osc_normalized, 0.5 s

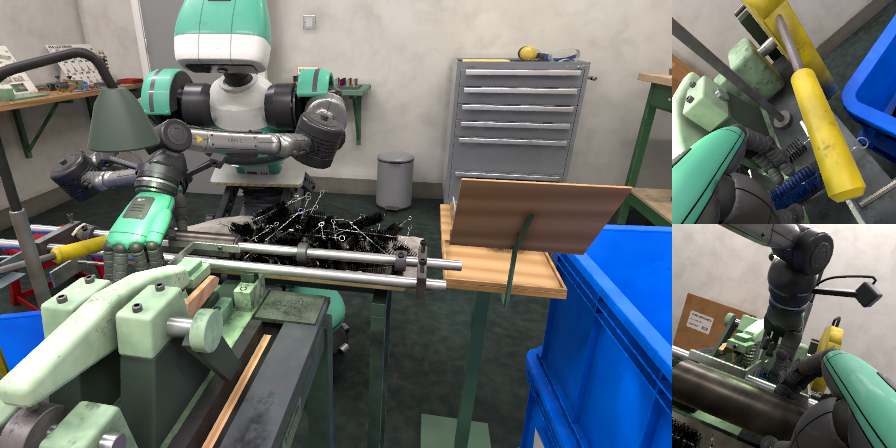R 638 14 765, 60 37 -71, 78 -7 63, 42, tips 16 20 124, 24 73 125, 7 79 125, -10 41 61, -21 40 55. L 790 29 758, 0 1 -100, -99 11 0, 27, tips 15 -27 124, 23 -70 125, 6 -69 125, -10 -40 66, -22 -39 59. Base. Camera 1318 376 1092, -92 -10 -39, -10 99 -1

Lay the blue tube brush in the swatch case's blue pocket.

[0.000, 0.000, 0.000, 0.000, 0.000, 0.000, 0.44, 0.000, 0.000, 0.000, 0.000, 0.000, 0.000, 0.000, 0.000, 0.000, 0.000, 0.000, 0.000, 0.000, 0.000, 0.000, 0.007, 0.019, 0.153, 0.172, -0.005, 0.007, 0.89, -0.002, -0.021, -0.003, 0.000, 0.006, 0.000, 0.000, 0.006, 0.000, 0.000, -0.003, -0.022, 0.001, -0.003, -0.022, 0.000, 0.000, 0.000]
